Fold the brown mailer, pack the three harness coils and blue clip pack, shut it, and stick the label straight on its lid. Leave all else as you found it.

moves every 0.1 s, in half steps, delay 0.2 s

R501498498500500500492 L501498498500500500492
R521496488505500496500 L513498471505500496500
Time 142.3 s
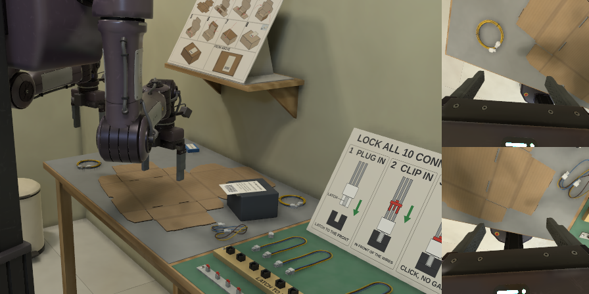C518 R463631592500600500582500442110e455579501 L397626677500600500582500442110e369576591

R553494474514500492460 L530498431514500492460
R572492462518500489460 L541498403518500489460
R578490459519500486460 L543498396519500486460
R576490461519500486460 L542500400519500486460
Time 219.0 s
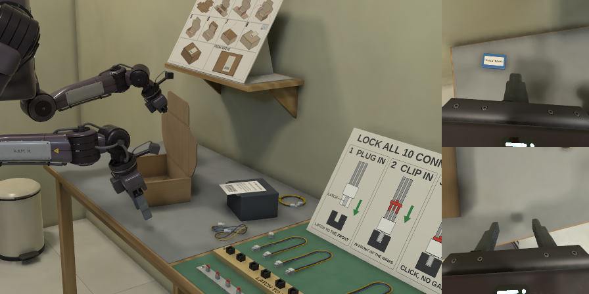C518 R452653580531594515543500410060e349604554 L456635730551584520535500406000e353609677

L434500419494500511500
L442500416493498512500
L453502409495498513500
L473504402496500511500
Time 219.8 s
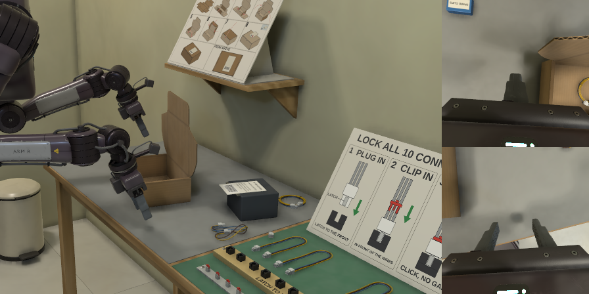C518 R452653580531594515543500410060e349604554 L440636691536592514537500407000e338612664

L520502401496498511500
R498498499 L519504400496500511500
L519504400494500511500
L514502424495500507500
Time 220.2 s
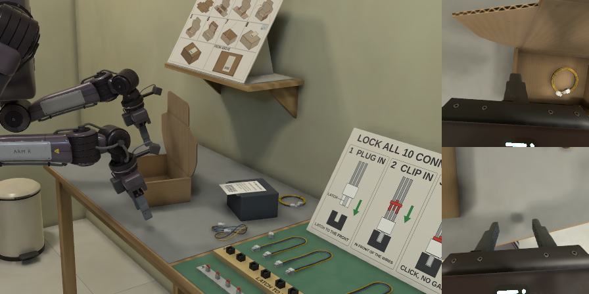C518 R453653580531594515543500410060e349604554 L445637669527596512538501407000e345612666

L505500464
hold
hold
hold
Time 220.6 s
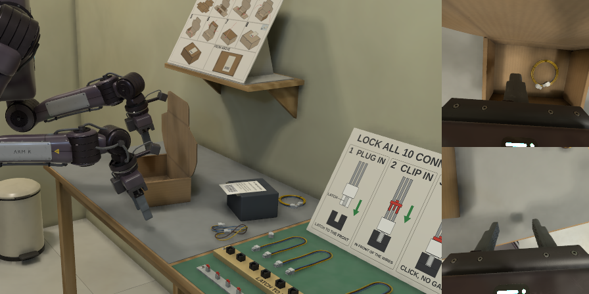C518 R453653580531594515543500410060e349604554 L447637658524597510538500407000e349611664

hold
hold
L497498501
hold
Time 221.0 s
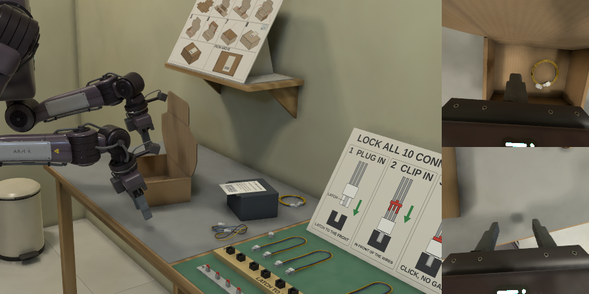C518 R453653580531594515543500410060e349604554 L447637658524597510538500407000e349611664

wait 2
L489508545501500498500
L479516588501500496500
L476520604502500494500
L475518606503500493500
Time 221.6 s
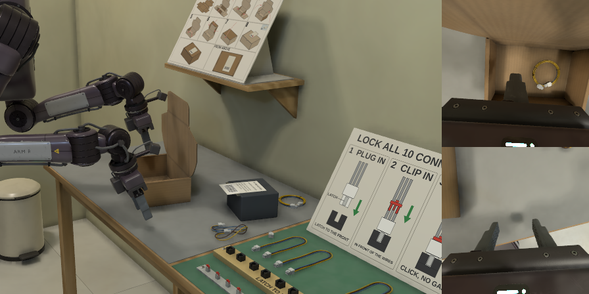C518 R453653580531594515543500410060e349604554 L445638665525596510538500407000e345612665

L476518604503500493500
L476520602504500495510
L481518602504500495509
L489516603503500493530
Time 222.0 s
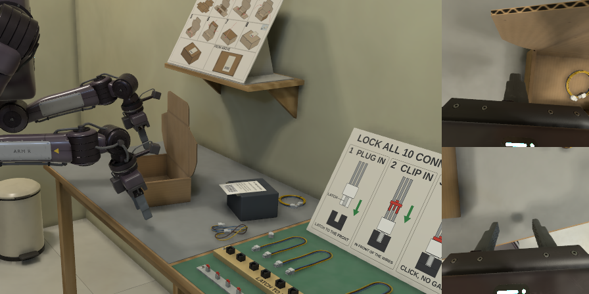C518 R453653580531594515543500410060e349604555 L440643689530595511538499407000e339612665

L509512602503500493500
L526508600504500495540e543492544
L544502594505500493540e550486560
L553498591503500493540e553480563
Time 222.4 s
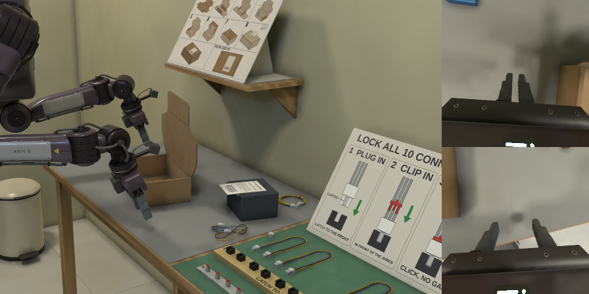C518 R453653580531594515543500410060e349604554 L440647711534593513537500407008e345611668

L559498587503500493540
L560496585505500493540
L559496587505500493540
L559498587503500493540
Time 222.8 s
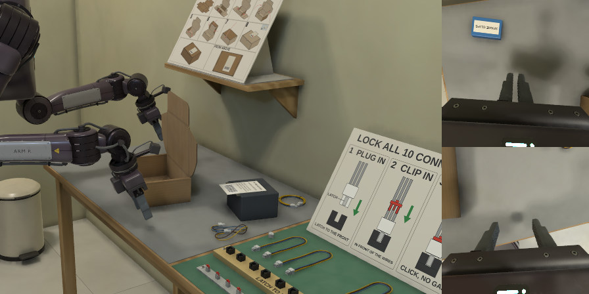C518 R453653580531594515543500410060e349604554 L453647732538591515537500407019e357606683

L560498585502500494540
L556496579504500495540
L533496549504500495540
L508496514501500498531
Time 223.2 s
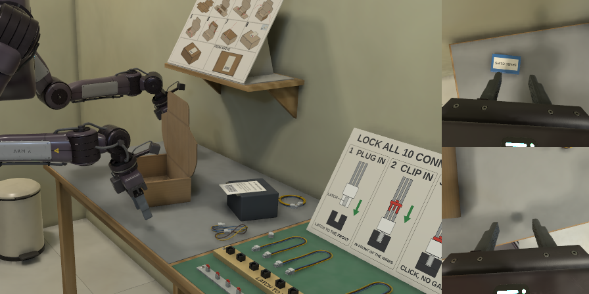C518 R453653580531594515543500410060e349604554 L467647751542589516536500407057e370594696

hold
L497496497
hold
hold
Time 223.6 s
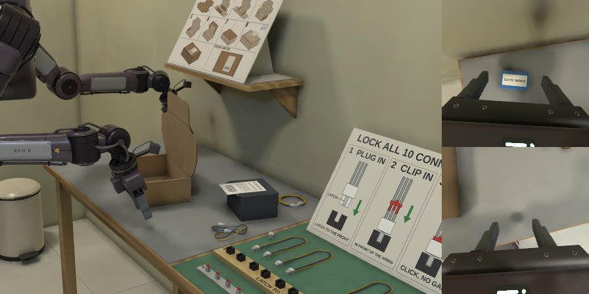C518 R452653580531594515543500410060e349604554 L469647755544589516536499407096e371592698

hold
hold
hold
hold
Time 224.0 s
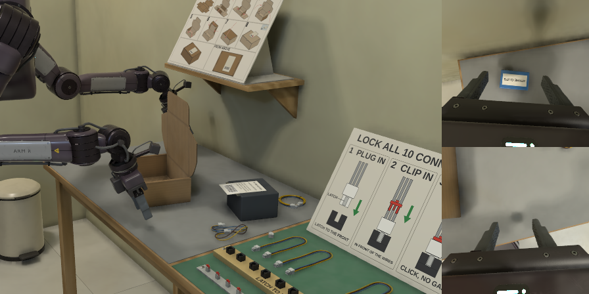C518 R453653580531594515543500410060e349604554 L469647755543589517536500407096e371592698

hold
L498498495
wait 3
L498522499
L500548500
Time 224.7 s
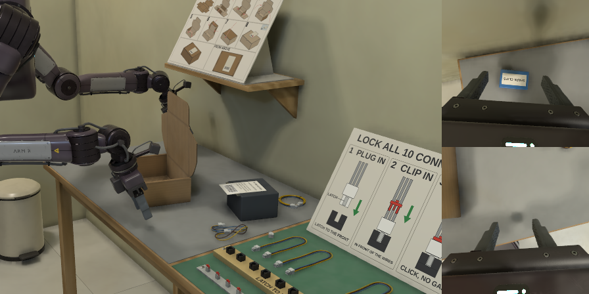C518 R453653580531594515543500410060e349604554 L469647755543589517536500407096e371593697

L500556500503502499500
L500550500
L496538499
L497524497
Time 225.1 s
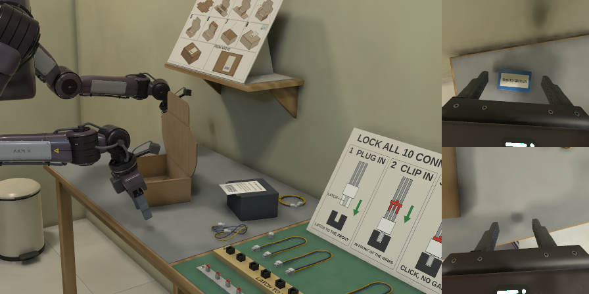C518 R453653580531594515543500410060e349604554 L469658755544588517535500406096e372591698

hold
L499500497
hold
L499498497500500500460
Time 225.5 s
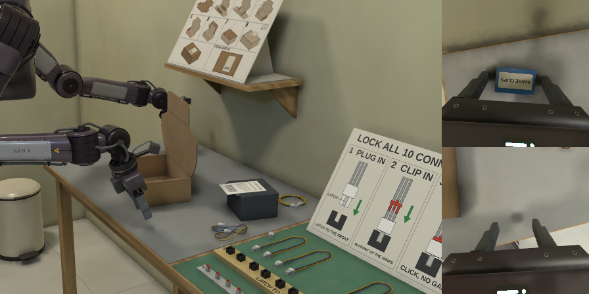C518 R453653580531594515543500410060e349604554 L469662755544588517535500406096e372591698

L499498497500500500460
L497498497500500500460
hold
hold
L498496499500500500460
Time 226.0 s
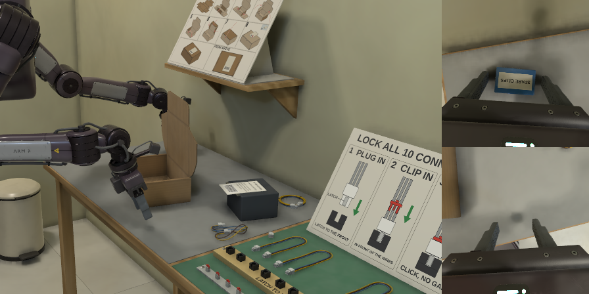C518 R453653580531594515543500410060e349604554 L469663755544588517535500406080e372591698

L498496499500500500460
L498496499500500500490
L499496497500500500490
L499486497500500500490
L499472497
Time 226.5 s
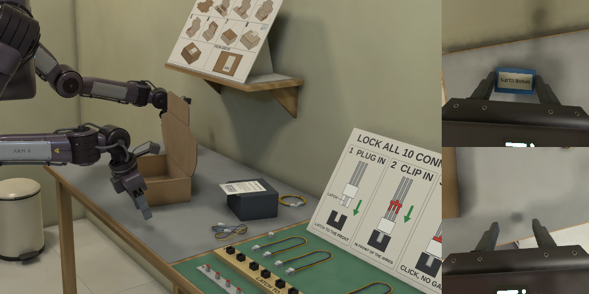C518 R453653580531594515543500410060e349604554 L469663755544588517535500406069e373591698

L496454499
L497442497
L499460497
L499486497
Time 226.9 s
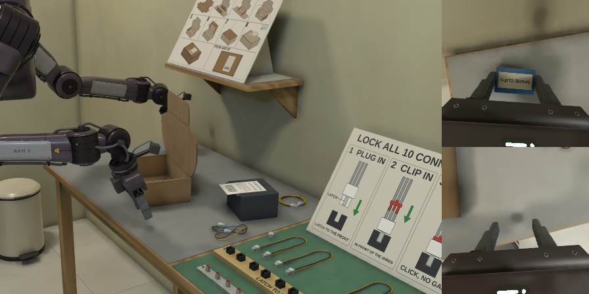C518 R453653580531594515543500410060e349604554 L469655755544588517535500406069e371592698

hold
hold
hold
L493456489
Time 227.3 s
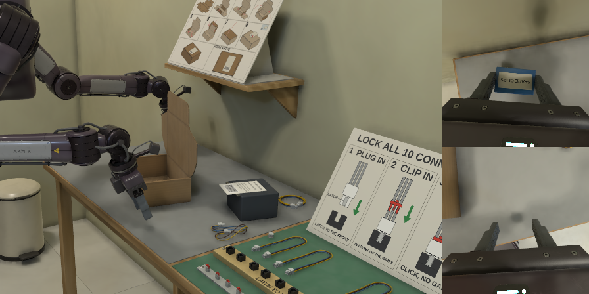C518 R453653580531594515543500410060e349604554 L469652755544588517535500406069e371592698

L484420475
L464434448500498500500
L446468422
L437490412
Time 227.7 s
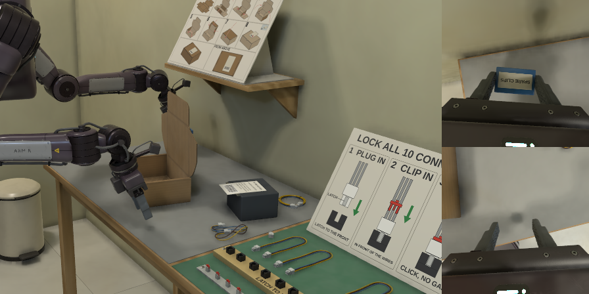C518 R453653581531594515543500410060e349604554 L467642752544588517536500407069e366598693

L435498411500500500500
L437500412
L438500410
L439500408
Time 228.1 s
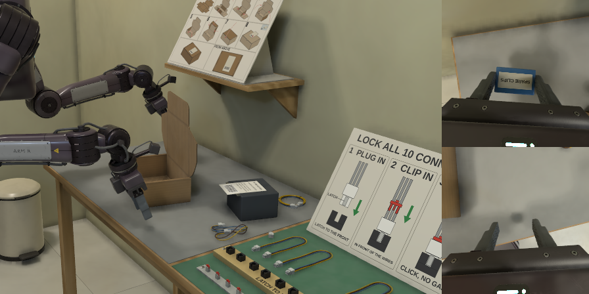C518 R453653580531594515543500410060e349604554 L453639733544588518536501407069e353608678

L441500407500500500500
L453498403
L470496399
L490494396
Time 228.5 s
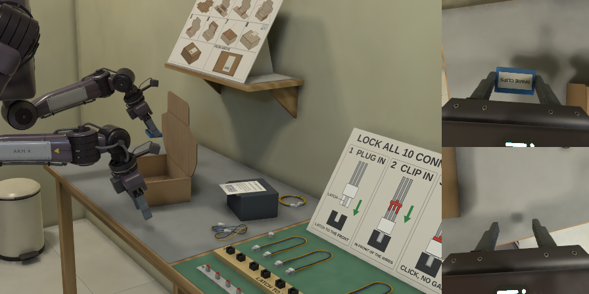C518 R453653580531594515543500410060e349604554 L441639713544588518537501407069e337612668

L507492396
L518492396499500497500
L521490394
L521490394
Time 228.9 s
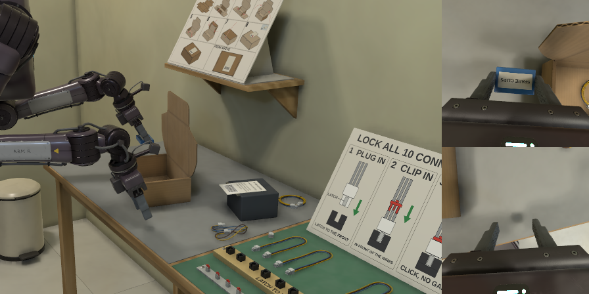C518 R453653580531594515543500410060e349604554 L440638690544588518537501407069e329611676

L520490396500500500500
L517504404
L514524418499500502500
L510554452493500512500
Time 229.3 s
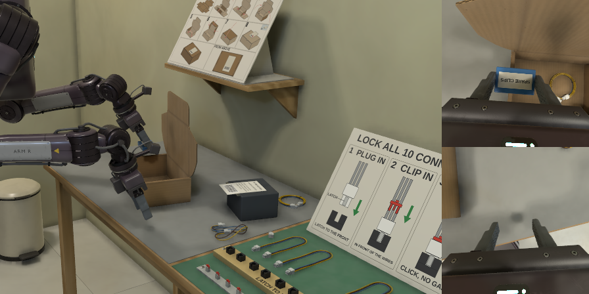C518 R453653580531594515543500410060e349604554 L445636667545587519537501407069e339608687

L502580484489500524500
L497592497487500527500
L496588499488500525500
L496560499492500516500
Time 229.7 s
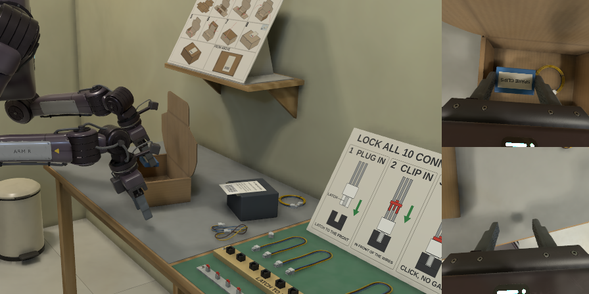C518 R453653580531594515543500410060e349604554 L447650659533593514538501407069e344610677

L496530499498500506511
L497510501
hold
hold
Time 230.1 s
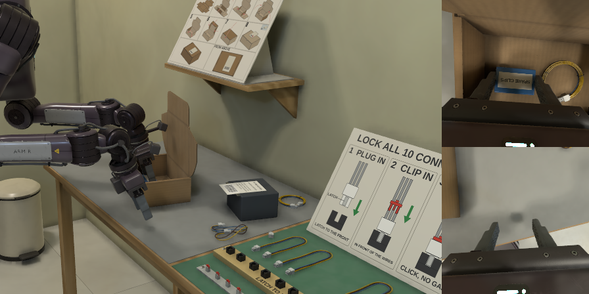C518 R453653580531594515543500410060e349604554 L447661658524597510538500408069e346611673

hold
hold
L498490499501500498500
L497450501506494485500
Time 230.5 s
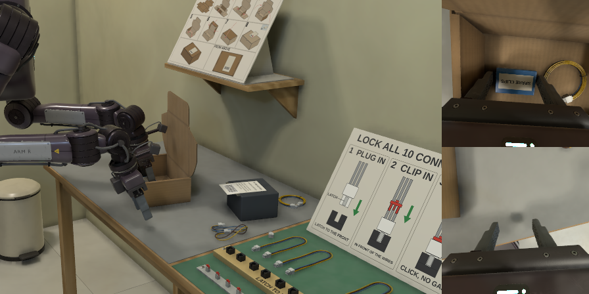C518 R453653580531594515543500410060e349604554 L447662659524597510538500407080e346611673

L499410502509488469500
L497394503510488463500
R502496501501500498495 L494398511511488466500
R528482506507504492500e517510511 L481422540511488466500
